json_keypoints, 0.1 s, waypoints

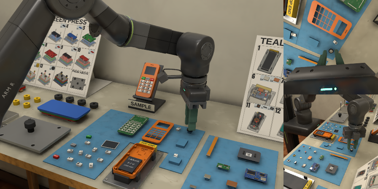R 598 -360 32, 0 0 -100, 87 50 0, 26. Camera -156 -531 454, 84 36 -40, 40 -92 1
{"arm": {"points": [598.2, -359.8, 152.3, 578.4, -371.7, 32.3, 618.3, -348.8, 32.2]}}

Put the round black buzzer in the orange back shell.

{"arm": {"points": [599.9, -359.5, 143.0, 584.8, -368.6, 23.1, 615.1, -351.2, 23.0]}}
